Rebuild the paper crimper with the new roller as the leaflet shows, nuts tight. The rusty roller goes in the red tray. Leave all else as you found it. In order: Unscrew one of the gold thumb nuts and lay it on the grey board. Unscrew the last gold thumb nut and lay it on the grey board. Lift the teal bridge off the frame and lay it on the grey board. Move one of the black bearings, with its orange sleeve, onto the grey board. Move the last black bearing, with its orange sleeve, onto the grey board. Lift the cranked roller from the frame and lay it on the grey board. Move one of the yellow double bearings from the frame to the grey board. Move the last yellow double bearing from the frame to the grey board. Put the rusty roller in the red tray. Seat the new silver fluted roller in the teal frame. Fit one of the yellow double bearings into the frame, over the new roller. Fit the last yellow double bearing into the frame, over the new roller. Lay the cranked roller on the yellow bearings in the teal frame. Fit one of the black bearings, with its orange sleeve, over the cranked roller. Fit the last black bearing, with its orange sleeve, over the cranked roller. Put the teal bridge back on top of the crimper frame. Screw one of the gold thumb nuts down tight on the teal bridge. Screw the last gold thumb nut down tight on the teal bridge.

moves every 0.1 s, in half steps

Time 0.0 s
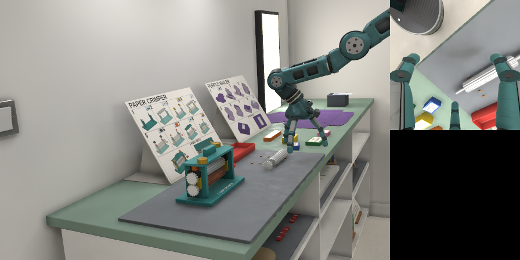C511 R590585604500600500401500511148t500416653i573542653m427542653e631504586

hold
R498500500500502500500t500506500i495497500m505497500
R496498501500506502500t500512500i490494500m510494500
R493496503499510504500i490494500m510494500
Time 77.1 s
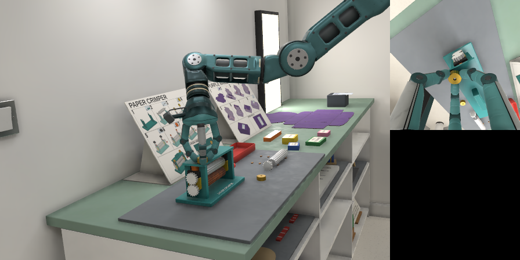C511 R504567513500600500487500599022t500480651i517510652m484509651e569508524

R500498498498452500500t500499500i500500501m500500501
R500500500500508500500i501501500m499501500
R500500500502564500500t500498500i501501500m499501500
R500500500500602500500
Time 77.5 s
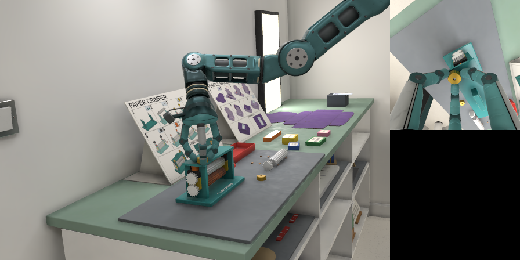C511 R504567513500600501504499600026t500477652i518511652m482510652e569507524

R500500498500614500500
R500500498500616500500t500501500m500500499
R500500498500616500500t500501500
R500500500500616502500
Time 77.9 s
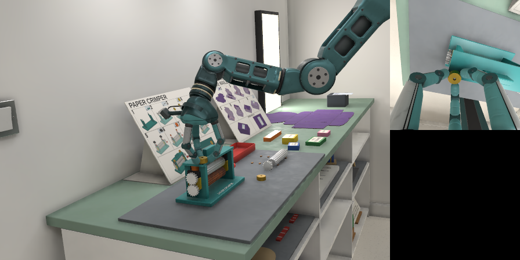C511 R504567513501600500576499565027t500478652i519511652m482511651e581520521

R500500498500614502500
R500500498500588502500t500499500m498501501
R500500498500544500500t500503499i495497498m503498499
R500500500502488500500t500507498i490494496m508495497
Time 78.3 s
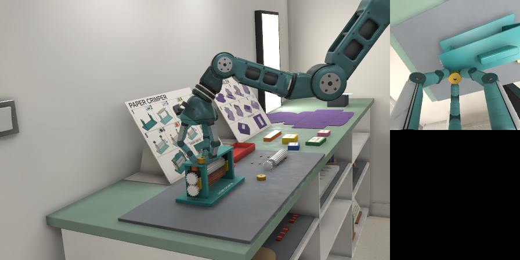C511 R504567512500600499598500521027t500478652i518511652m481511651e586524517

R500500500502434498500t500510496i487492493m512493494
R500500500500398500500t500505498i492495496m506496497
R500500500498386500500t500505498m507496497
R500500500498386500500t500506498i491495496m508495497
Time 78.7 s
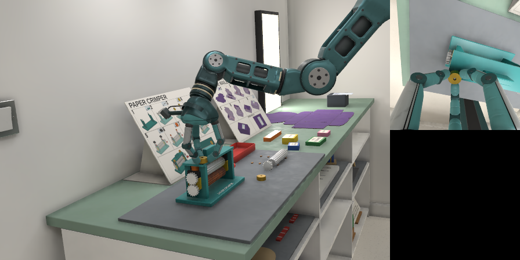C511 R504567513500600500569500572023t500480651i517510651m483510651e581520521

R500500500500386500500t500507497i489494495m509495496
R500500500500386500500i489493494m510494495
R500500500498388500500t500508497
R500500500498410500500t500504499i494497498m505497498
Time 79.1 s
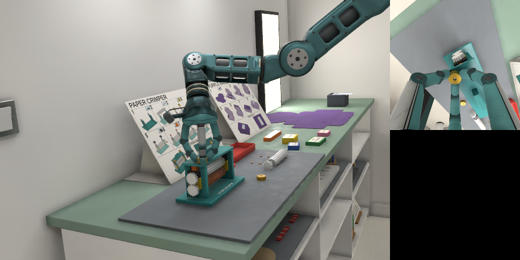C511 R504567513500600500487500599023t500480651i517510651m483510651e569508524

R500500498498450500500t500499500i500500501m500500501
R500500498500508500500i501501500m499501500
R500500500502566498500t500499500
R502502500502602498500
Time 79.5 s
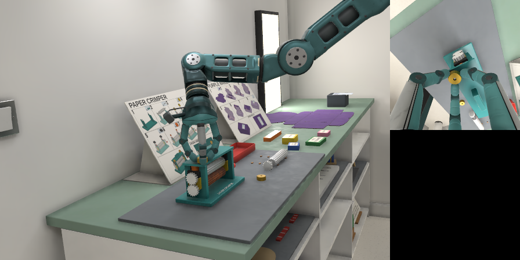C511 R504567513500600500494500600026t500479651i518511652m482511651e569507524

R502500500500616500500
R500500500500616502500
R500500500500616502500
R500500498500614502500
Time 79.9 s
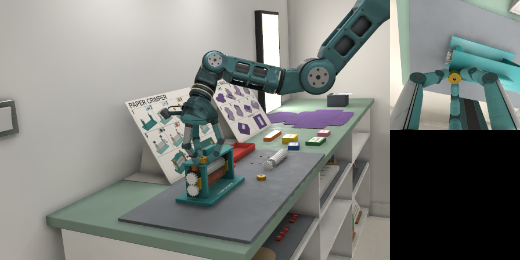C511 R504567513501600500576500565026t500478652i518511651m482511651e581520521

R500500498500616502500t500501499
R500500498500590502500t500498501i499499501m501499502
R498500498502544500500t500502500i497498499m502499500
R500500500502488498500t500506498i491495496m507496497
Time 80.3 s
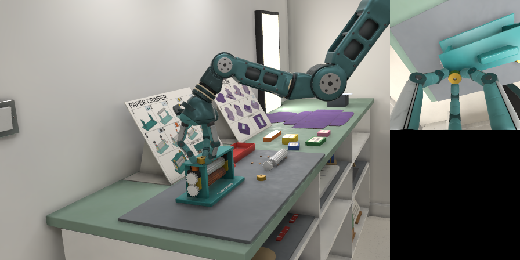C511 R504567512500600500598500521025t500478652i518510652m482510652e586524517

R500500500500434498500t500510496i488493494m511494494
R500500502500400500500t500505498i492496496m506497497
R500498500500386500500t500505498
R500498500498384500500t500506498i491495496m507496497
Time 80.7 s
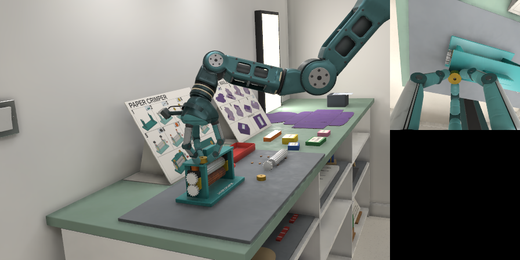C511 R504567513500600501569499572023t500479651i517510651m484509651e581520520

R500498500498386500500t500508497i490494495m508495496
R498498500498386500500i489493494
R498498500498386500500
R500498500498410500500t500504499i494497498m504497498
